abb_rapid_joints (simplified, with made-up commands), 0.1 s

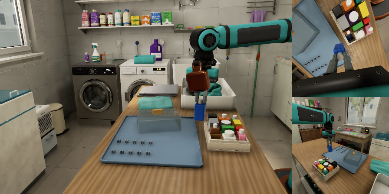R joints -28 0 94 0 86 -52, 587 281 1021, 1 0 -100, -98 17 -1, 19. Base. Camera 541 1150 1293, 28 -91 -29, -96 -29 -3
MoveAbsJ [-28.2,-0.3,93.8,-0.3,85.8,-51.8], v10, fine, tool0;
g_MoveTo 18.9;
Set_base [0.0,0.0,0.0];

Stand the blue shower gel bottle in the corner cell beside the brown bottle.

MoveAbsJ [-30.5,-5.2,100.5,0.0,84.5,-65.3], v300, fine, tool0;
g_MoveTo 9.1;
Set_base [0.2,0.2,0.0];
